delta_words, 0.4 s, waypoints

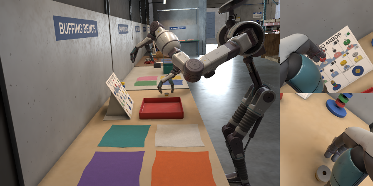R 212 544 2194, 1 100 0, -100 1 9, 77, tips 22 8 153, 30 104 155, 6 105 155. L 11 210 1861, 0 100 0, 100 0 -9, 119, tips 22 14 152, 30 -130 154, 6 -130 154. Base. Camera 586, -1 24 97, 100 5 0

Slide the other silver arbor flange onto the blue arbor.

R down 7 tipaway 0 close 19t500510500i500492500m500491500 L right 0 tipaway 0 B499500500
